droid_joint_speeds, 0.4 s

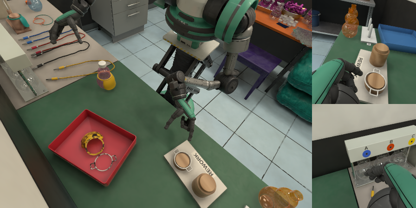R joints 49 88 -46 120 51 -46 102, 541 -330 230, 42 49 -76, 76 -65 0, 96, tips 15 -12 123, 21 106 124, 4 107 125, -12 107 122, -28 105 102. L joints 10 20 -21 120 -37 -104 130, 478 298 101, 70 17 -69, 25 -97 1, 62, tips 15 6 124, 15 -99 125, 6 -44 75, -10 -40 66, -22 -40 60. Torso joints 255. Base. Camera 821 394 711, -50 -33 -80, -66 75 10

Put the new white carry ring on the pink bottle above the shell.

[0.00, 0.00, 0.00, 0.00, 0.00, 0.00, 0.00, 0.00, 0.000, 0.000, 0.000, 0.000, 0.000, 0.000, 0.000, 0.000, 0.000, 0.000, 0.000, 0.000, 0.000, 0.000, 0.000, 0.05, -0.18, 0.32, -0.26, -0.15, 0.04, -0.02, 0.34, 0.000, 0.000, 0.000, 0.000, 0.000, 0.000, 0.000, 0.000, 0.000, 0.000, 0.000, 0.000, 0.000, 0.000, 0.000, 0.001, 0.000, 0.000, 0.000]
